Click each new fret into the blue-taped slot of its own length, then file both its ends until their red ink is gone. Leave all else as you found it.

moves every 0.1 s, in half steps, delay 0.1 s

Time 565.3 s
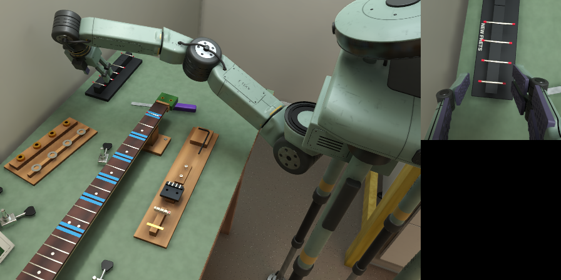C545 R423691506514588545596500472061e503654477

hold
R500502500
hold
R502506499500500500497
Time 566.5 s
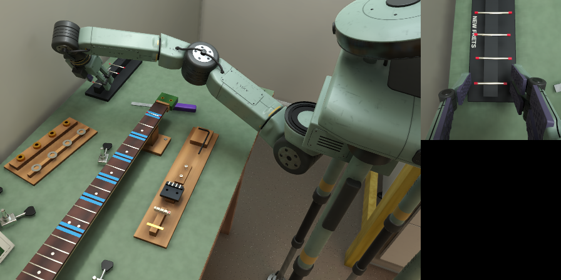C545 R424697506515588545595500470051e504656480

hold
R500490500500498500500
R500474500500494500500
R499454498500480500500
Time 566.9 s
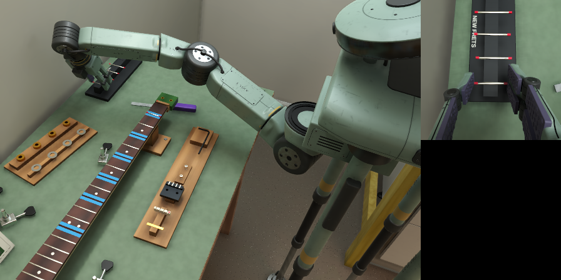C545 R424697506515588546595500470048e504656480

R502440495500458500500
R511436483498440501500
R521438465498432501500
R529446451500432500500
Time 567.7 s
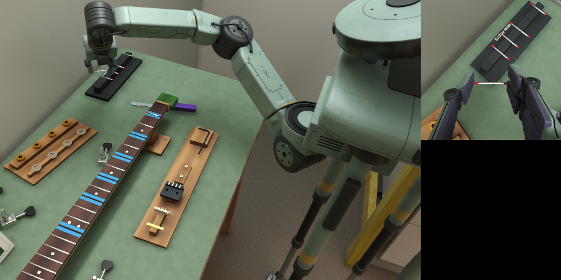C545 R431675494479588543590500544048e527641495

R538476435499430498500e549520540
R541486432497430499500
R542494429497430499500
R541500432497432499500
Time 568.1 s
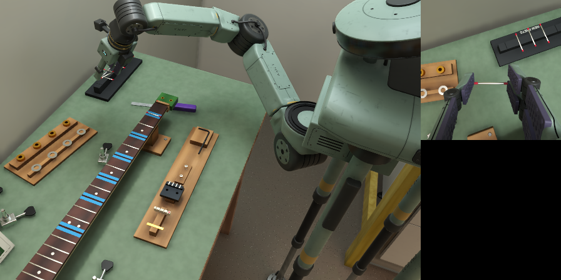C545 R439669480460588528557500582048e539644503

R538502431497430499500
R539502432497430499500
R540502434497430499500
R539502432497428499500e510536516
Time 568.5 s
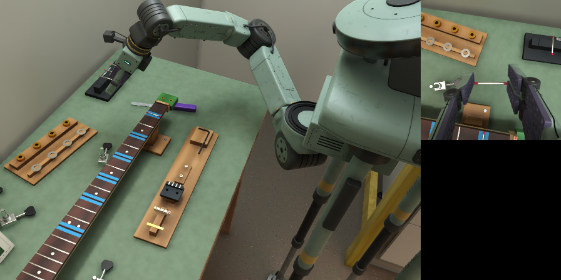C545 R449669464452588503506499600048e546654510

R538502435499430498500e500536511
R540500434499428498500e488540507
R540500434497428499500
R540504434497430499500
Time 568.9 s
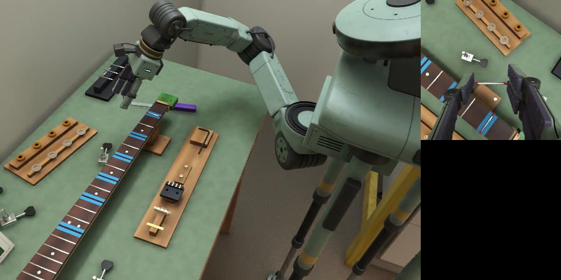C545 R457669451456588480457499590048e544661512

R540510434499430498500
R535524445499430498500
R527542458499432498500
R516550475499442498500
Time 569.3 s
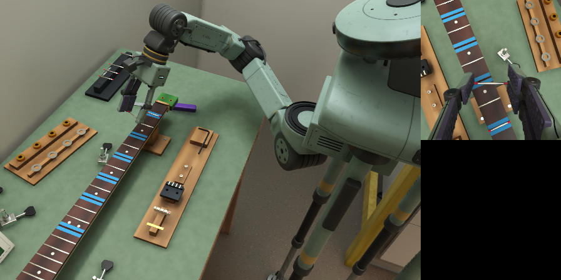C545 R464671440469588463423499563048e539667511

R509544488500454500500
R503530497500470500500
hold
hold
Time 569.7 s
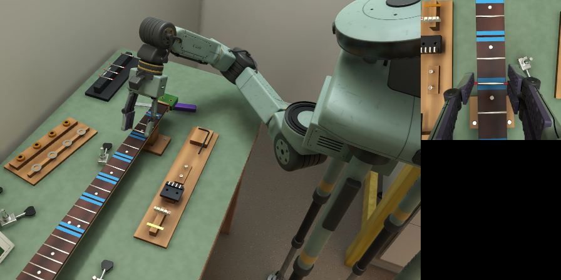C545 R466680436484588455406500534048e535677510

hold
R499502503500500500500
R497506503
R499512503
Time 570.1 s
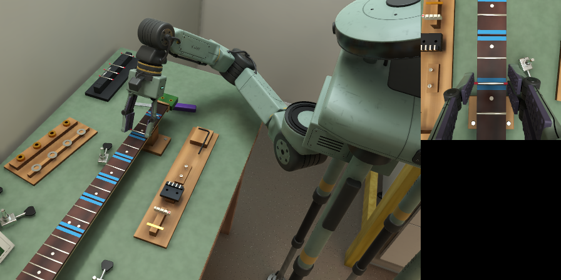C545 R466680436484588455405500533048e535677510

R500516500
R500516500
R500514500
R500508500
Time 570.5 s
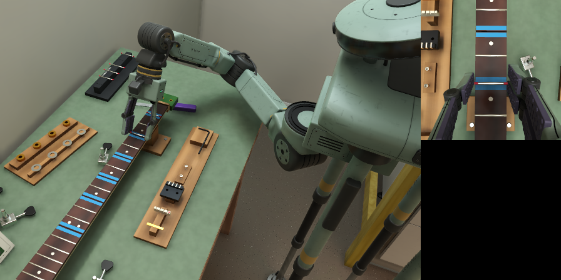C545 R466683437484588455406500533048e535679510

hold
hold
R500502500500500500509
hold
hold
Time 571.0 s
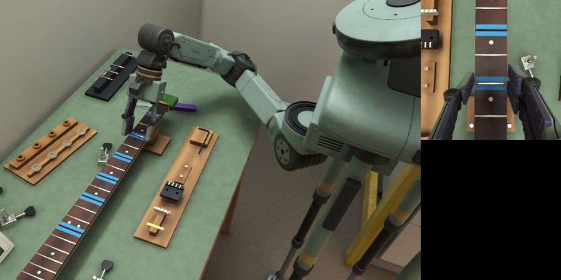C545 R466684437484588455406500533050e535680510

hold
hold
hold
R500490500500502500500
R500470500500506500500
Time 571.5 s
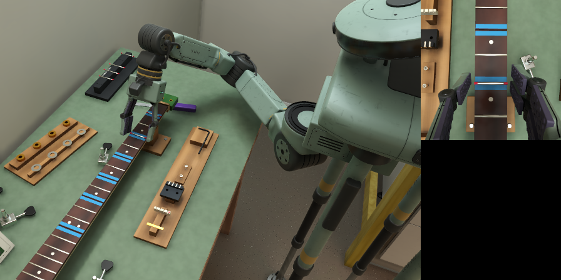C545 R466684437484588455406500533057e535680510

R497452510500522500500
R493440526500544500500
R484448550500560500500
R480472578500568500500
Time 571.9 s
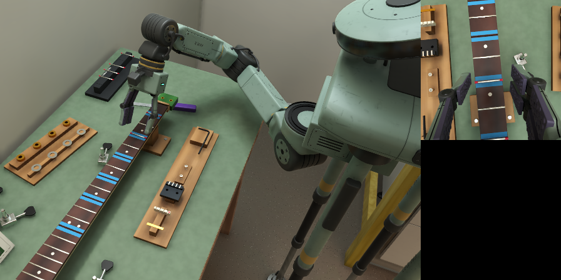C545 R465676439478588458412500547057e537673511

R476494596500570500500
R473502601500570500500e555486516
R475500601500570500500
R475500601500572500500
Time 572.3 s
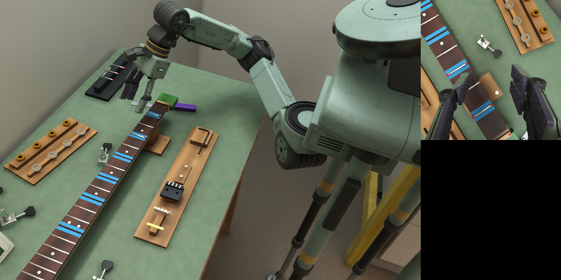C545 R461672457461588473444500583057e549667514

R475500601501570502500
R475500601503570501500
R475500601502570499500
R477500600500570500500
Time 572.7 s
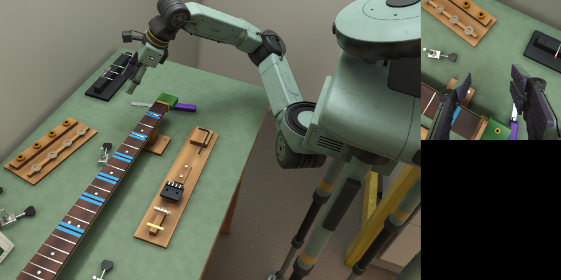C545 R455672480452588499498500600057e557659515

R477502600500570500506
R476502603502570499500e487470488
R477502600502568499500e476474486
R477502600503570501500
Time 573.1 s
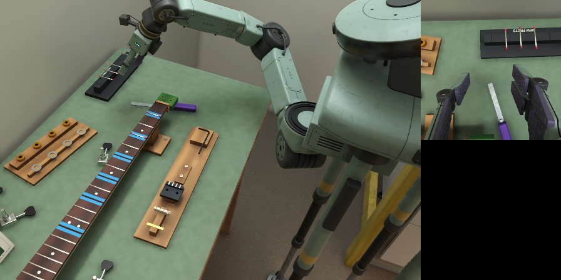C545 R451672499457588518541501591063e556654513

R477504600503570501500
R477504600502570499500
R478510602502572499500
R478518597502570499500
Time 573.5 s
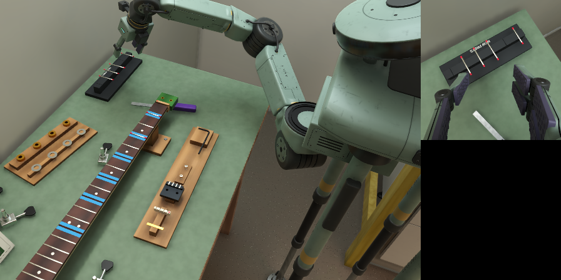C545 R446673522474588539583500556063e545648507

R479530593502570499500
R479540589502568499500
R479550582503568501500
R481554571503564501500
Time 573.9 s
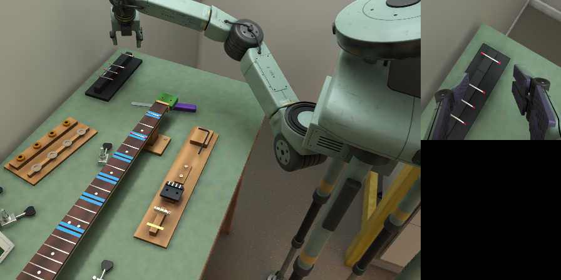C545 R442678540493588546599500515063e533649502

R485556552502556499500
R491552529502544499500
R497544510502530499500
R498524501502514499500
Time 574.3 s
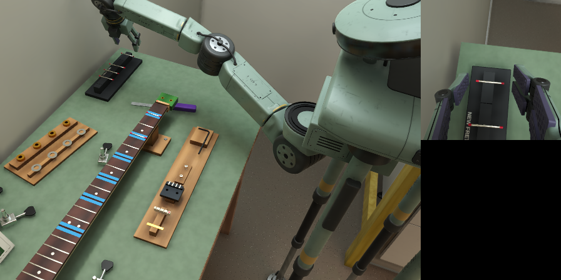C545 R440689551512588545597500475063e514656491

R499508498500504500500
hold
hold
hold
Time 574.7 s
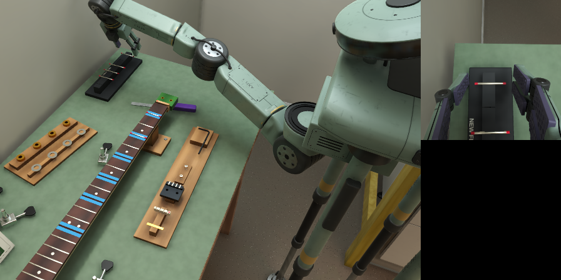C545 R440692551515588545595500468063e511658489

R497510499
R498520501
R500524500
R500520500
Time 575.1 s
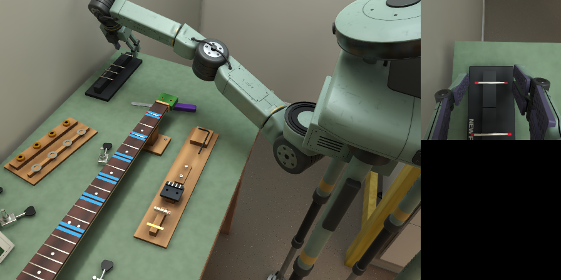C545 R439695551515588545595500468063e512659490

R500514500
R500508500500498500486
hold
hold
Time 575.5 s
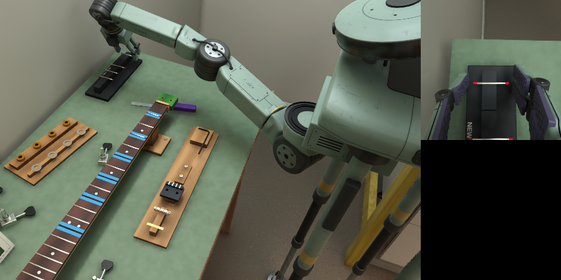C545 R439697551515588545595500469061e513660491

R500500500
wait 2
R500498500
R500482500500496500500
R499460498500490500500
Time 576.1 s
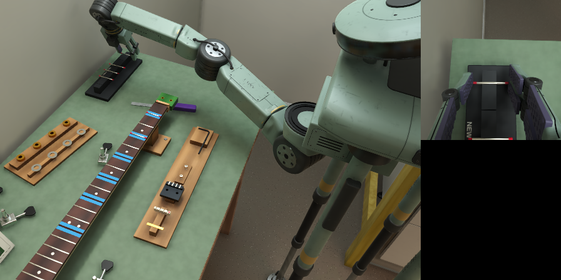C545 R439697551515588545595500469051e513659491

R501434485500470500500
R503418467500452500500
R510414439500438500500
R513424414500432500500
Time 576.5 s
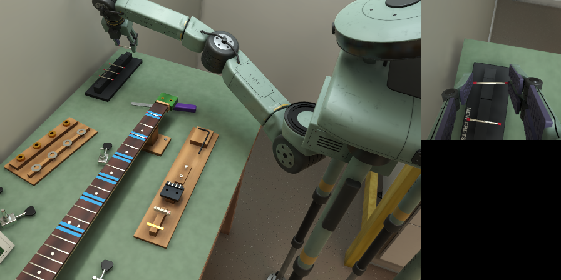C545 R439685548506588547599500488051e520653495

R515434395500428500500e592468543
R514446386498428501500
R514466382497428499500
R517484379497428499500
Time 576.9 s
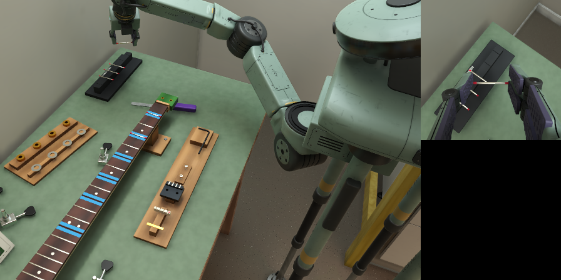C545 R442671528482587545593500537051e539646504

R517494372497428499500
R518500374497430499500
R516502370497428499500
R516502375497428499500
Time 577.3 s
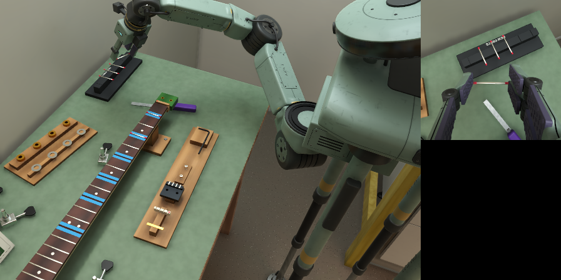C545 R446669503463588531564500577051e549647509

R517500372497426499500e498536513
R517500377497428499500
R517502377497428499500
R517502379497428499500
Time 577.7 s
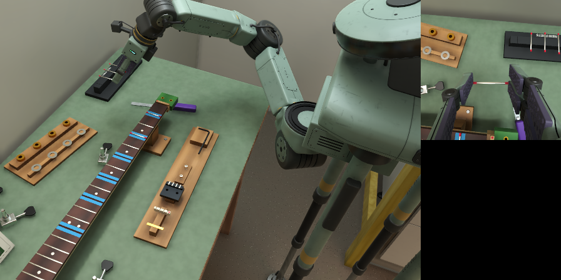C545 R449669477453588509518500598051e550653511

R519500376498426501500
R518500381498428501500
R518502381499430498500
R518500381499430498500
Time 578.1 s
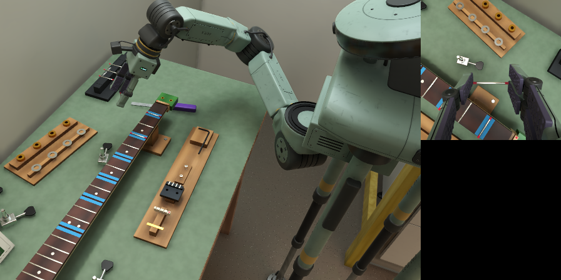C545 R453669453454588485468500595051e544658511

R518500381499428498500
R518504387498430501500e426528467
R518522393498430501500
R516544415497436499500
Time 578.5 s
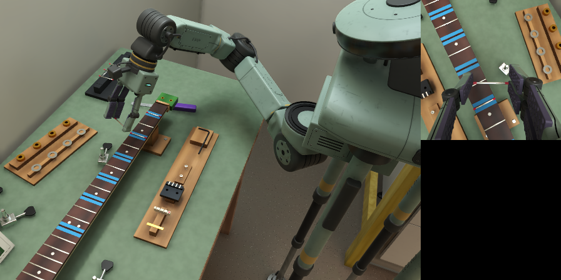C545 R457669428468588465426499567051e530662505

R510554447499448498500
R503548480500464500500
R501530497500480500500
hold
